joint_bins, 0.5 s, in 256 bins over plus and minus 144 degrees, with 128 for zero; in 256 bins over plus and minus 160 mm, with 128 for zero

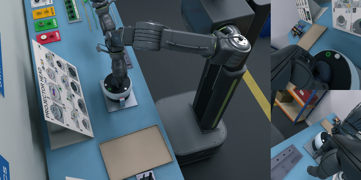R joints 95 65 -109 107 124 -60 -73, 429 -220 168, 0 0 -100, -18 98 0, 9, tips 12 24 104, 12 55 106, 5 37 62, -8 34 55, -18 33 50. L joints 107 -13 -136 83 108 -81 165, 462 7 108, 0 0 -100, -13 -99 0, 32, tips 12 -8 104, 13 -69 105, 5 -37 62, -9 -33 55, -18 -33 50. Torso joints 755. Base. Camera 599 774 1202, -15 -53 -83, -96 28 0

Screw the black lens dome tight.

128 128 128 128 128 128 128 29 128 128 128 128 128 128 128 128 128 128 128 128 128 128 128 128 135 132 143 104 132 116 48 128 111 126 130 145 125 128 128 124 128 128 125 128 128 125 128 128 128 128
